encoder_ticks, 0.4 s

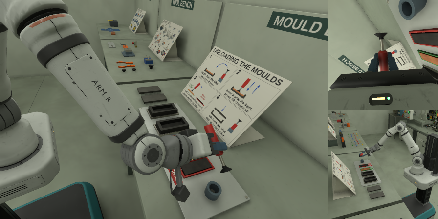R joints 53 28 113 -65 -47 -21, 561 -417 132, 93 -13 -33, -20 57 -80, 22. Torso joints 426. Base. Camera 256 -567 452, 49 65 -58, 83 -54 9
2650,2370,3331,1313,1509,1811,22,426,0,0,2048

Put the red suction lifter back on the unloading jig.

2683,2408,3325,1354,1396,1342,12,426,0,0,2048
